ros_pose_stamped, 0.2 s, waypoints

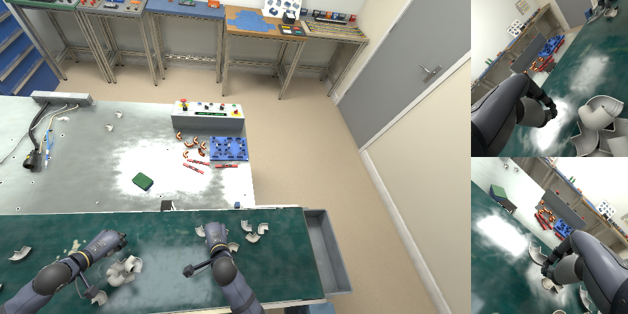R 667 -213 196, 21 6 -98, 96 19 21, 0, tips 15 38 125, 17 50 125, 7 44 68, -10 41 61, -22 40 55. L 641 101 177, 18 -14 -97, -81 54 -22, 0, tips 15 -40 124, 17 -51 126, 7 -44 68, -10 -41 61, -22 -40 55. Base. Camera 492 -205 1011, 55 -13 -83, -4 -99 13
right_pose: {position: {x: 0.6671, y: -0.2125, z: 0.1957}, orientation: {x: 0.630, y: 0.769, z: 0.089, w: 0.062}}
right_gripper: {position: 0.0000}
right_thumb: {thumb_x: 0.0150, thumb_y: 0.0378, thumb_z: 0.1245}
right_index: {index_x: 0.0169, index_y: 0.0502, index_z: 0.1252}
right_middle: {middle_x: 0.0067, middle_y: 0.0438, middle_z: 0.0685}
right_ring: {ring_x: -0.0096, ring_y: 0.0409, ring_z: 0.0607}
right_little: {little_x: -0.0216, little_y: 0.0400, little_z: 0.0549}
left_pose: {position: {x: 0.6405, y: 0.1012, z: 0.1766}, orientation: {x: -0.470, y: 0.875, z: -0.103, w: 0.045}}
left_gripper: {position: 0.0000}
left_thumb: {thumb_x: 0.0149, thumb_y: -0.0397, thumb_z: 0.1242}
left_index: {index_x: 0.0172, index_y: -0.0509, index_z: 0.1255}
left_middle: {middle_x: 0.0066, middle_y: -0.0437, middle_z: 0.0684}
left_ring: {ring_x: -0.0098, ring_y: -0.0413, ring_z: 0.0606}
left_little: {little_x: -0.0217, little_y: -0.0405, little_z: 0.0551}
base: {forward: 0.0000, left: 0.0000, turn_left: 0.000}

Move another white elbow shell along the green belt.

right_pose: {position: {x: 0.6990, y: -0.2601, z: 0.1905}, orientation: {x: 0.679, y: 0.726, z: 0.086, w: 0.071}}
right_thumb: {thumb_x: 0.0158, thumb_y: 0.0433, thumb_z: 0.1230}
right_index: {index_x: 0.0176, index_y: 0.0482, index_z: 0.1241}
right_middle: {middle_x: 0.0067, middle_y: 0.0438, middle_z: 0.0684}
right_ring: {ring_x: -0.0097, ring_y: 0.0410, ring_z: 0.0606}
right_little: {little_x: -0.0213, little_y: 0.0400, little_z: 0.0547}
left_pose: {position: {x: 0.6404, y: 0.1003, z: 0.1761}, orientation: {x: -0.469, y: 0.876, z: -0.105, w: 0.044}}
left_gripper: {position: 0.0002}
left_thumb: {thumb_x: 0.0158, thumb_y: -0.0443, thumb_z: 0.1225}
left_index: {index_x: 0.0177, index_y: -0.0472, index_z: 0.1245}
left_middle: {middle_x: 0.0066, middle_y: -0.0437, middle_z: 0.0690}
left_ring: {ring_x: -0.0099, ring_y: -0.0414, ring_z: 0.0603}
left_little: {little_x: -0.0213, little_y: -0.0405, little_z: 0.0551}
